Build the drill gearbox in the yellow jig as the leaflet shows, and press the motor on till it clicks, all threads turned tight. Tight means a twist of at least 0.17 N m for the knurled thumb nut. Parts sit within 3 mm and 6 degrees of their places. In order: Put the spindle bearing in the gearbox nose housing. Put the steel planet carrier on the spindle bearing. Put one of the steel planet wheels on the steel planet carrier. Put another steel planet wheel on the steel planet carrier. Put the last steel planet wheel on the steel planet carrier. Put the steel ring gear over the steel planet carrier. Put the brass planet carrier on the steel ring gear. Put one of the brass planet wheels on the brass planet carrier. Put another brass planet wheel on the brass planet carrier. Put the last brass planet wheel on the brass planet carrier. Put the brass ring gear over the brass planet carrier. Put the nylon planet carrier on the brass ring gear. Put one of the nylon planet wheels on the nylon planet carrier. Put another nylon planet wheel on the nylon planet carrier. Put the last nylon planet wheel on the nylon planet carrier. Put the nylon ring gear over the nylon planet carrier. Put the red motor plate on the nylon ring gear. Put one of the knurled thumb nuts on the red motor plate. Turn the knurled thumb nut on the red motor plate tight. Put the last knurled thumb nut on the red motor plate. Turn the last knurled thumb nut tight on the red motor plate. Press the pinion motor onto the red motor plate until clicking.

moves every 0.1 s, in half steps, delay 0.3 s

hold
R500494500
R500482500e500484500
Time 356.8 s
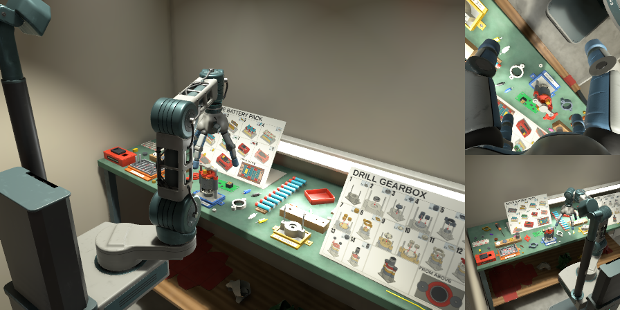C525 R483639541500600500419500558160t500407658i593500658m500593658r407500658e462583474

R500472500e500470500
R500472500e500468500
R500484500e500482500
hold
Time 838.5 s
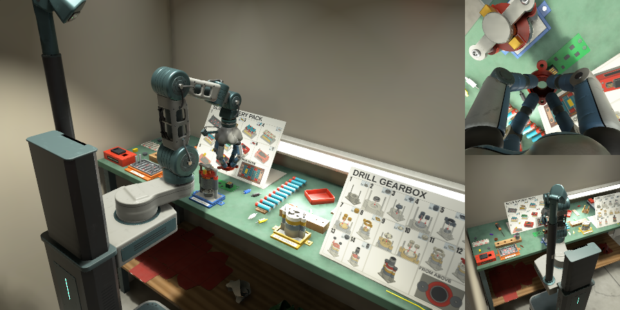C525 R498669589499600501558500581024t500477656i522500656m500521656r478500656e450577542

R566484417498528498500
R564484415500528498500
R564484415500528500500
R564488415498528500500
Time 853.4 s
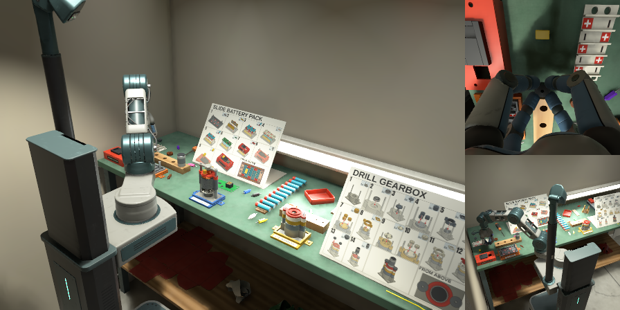C525 R393684677500600500599500511020t500481657i519500657m500520657r480500657e406597608

R585468427498476500500
R587470425498476500500
R587472427498476500500
R585472427498476500500
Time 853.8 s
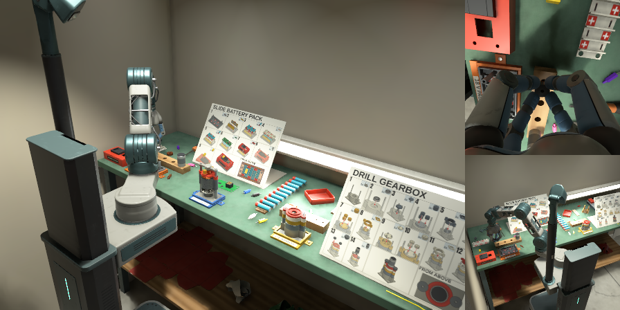C525 R406678665500600501597500525019t500481657i518500657m500520657r480500657e414587597

R587474425498476500500
R587474425498476500500
R587476425498474500500
R587476427498474500500
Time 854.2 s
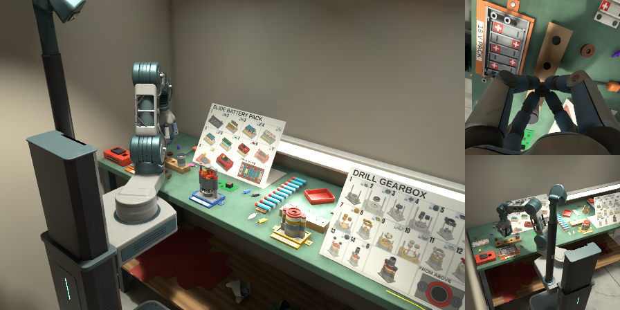C525 R424672650500600501591500542019t500481657i518500657m500520657r480500657e424580582

R587478427498476500500
R587480425498476498500
R587482423498476498500
R587482423498476500500e531502439
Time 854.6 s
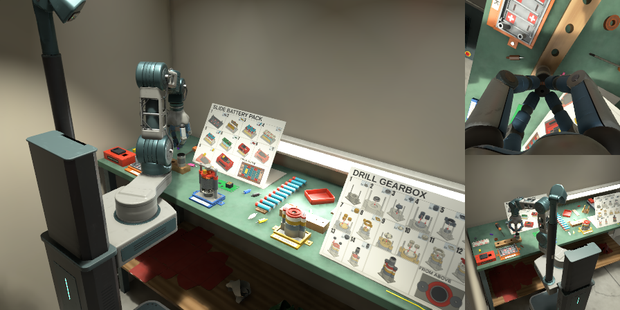C525 R442667634499600501582500558019t500481657i518500657m500519657r480500657e431578567

R587484423498476500500
R587484423498474500500
R583486423498474500500
R583488423500474500500
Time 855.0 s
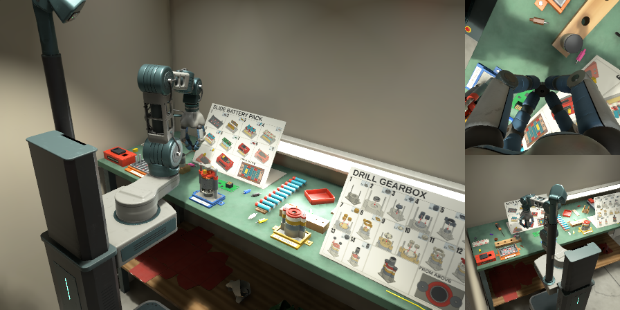C525 R461663618500600501570500571019t500481657i518500657m500519657r480500657e437577553

R585490421500476500500
R584490419498476498500
R582492419498474498500
R582492419498474500500
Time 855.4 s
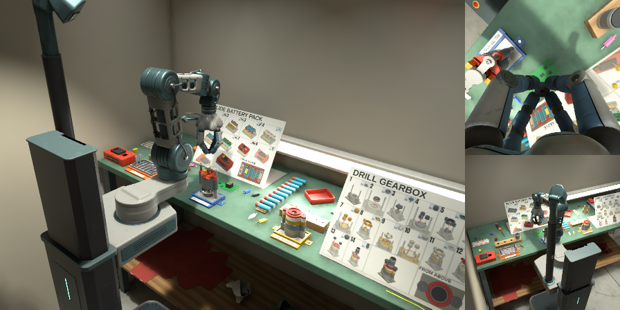C525 R479660602499600501556500583019t500481657i518500657m500519657r480500657e442578542

R582494419500476500500
R580498416500476498500
R580498416500474498500
R578498414498474498500
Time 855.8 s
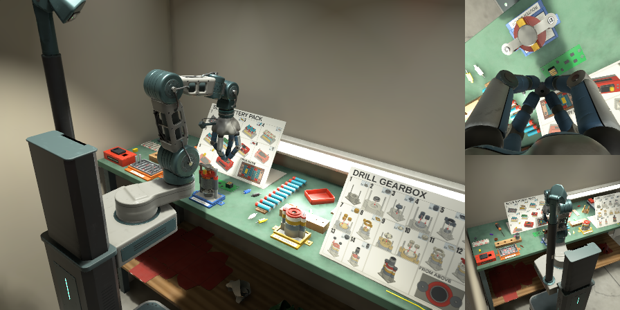C525 R496659585499600500540500592019t500481657i518500657m500519657r480500657e446578536

R578502414498474500500
R576504414498474500500
R574504412500474498500
R572506412500474498500
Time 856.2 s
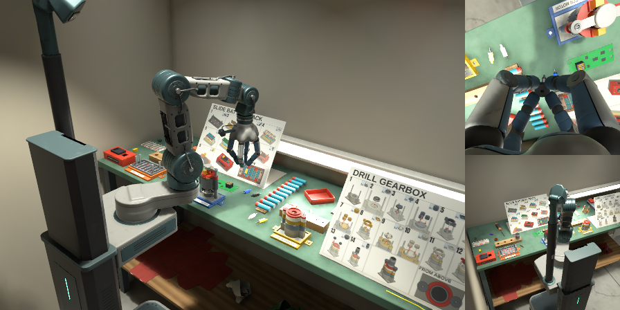C525 R513658567500600501522499598019t500481657i518500657m500519657r480500657e453578531

R573508410500476498500
R573510410498476498500
R571512409498474498500i490499495m499488494r513499493
R567514409500474498500
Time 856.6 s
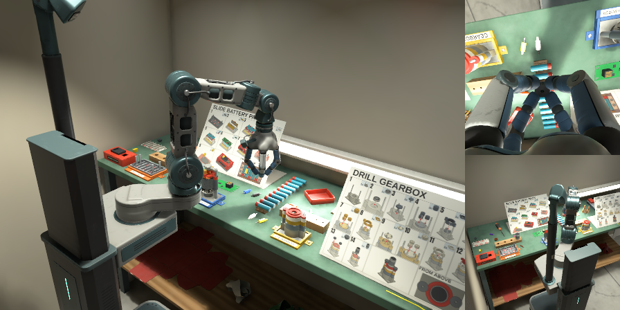C525 R529659549499600501503499600019t500481657i518500657m500519657r480500657e463577526

R567516409500474498500
R564516413498476498500i489499495m499488494r512499494
R555516422498480500500
R546514435500482500500
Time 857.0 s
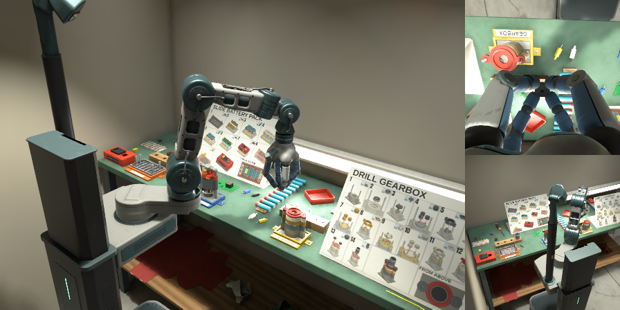C525 R544662530499600501485499599019t500481657i519500657m500519657r480500657e475579520

R536512448500486498500
R526510463500490498500
R515506477498494498500
R507504491
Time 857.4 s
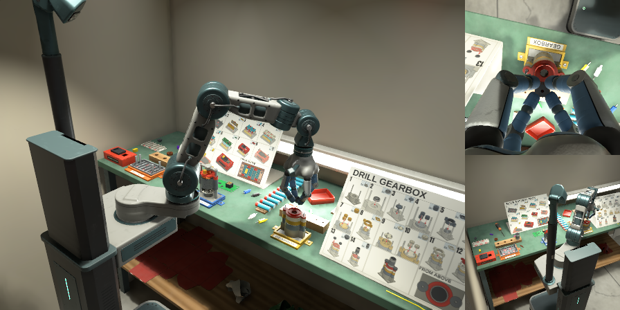C525 R556665513499600500470499595019t500481657i519500657m500519657r480500657e486583513

R502506500
R500512502
R500512502
hold
